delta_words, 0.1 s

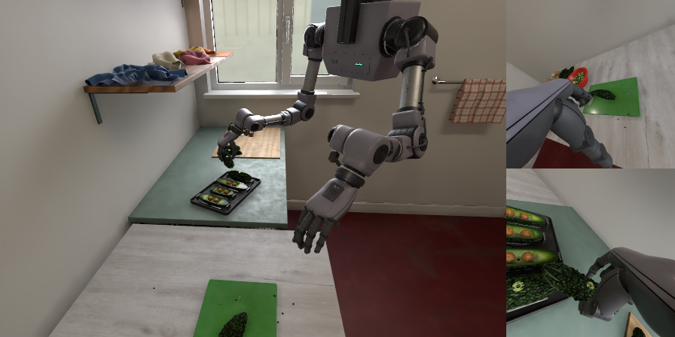R -146 583 1204, 0 100 1, -97 0 -23, 26, tips 14 19 124, 23 74 125, 5 44 63, -12 43 56, -28 40 52. L 144 435 483, 0 100 0, 86 0 51, 96, tips 15 12 123, 26 -105 124, 5 -106 125, -16 -106 122, -40 -102 103. Base. Camera 674, -1 47 88, 100 3 0

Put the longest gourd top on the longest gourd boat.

R down 1 near 52 ccw 16 close 15t502511498i499489498r500500500l500500500 L right 0 B500500500
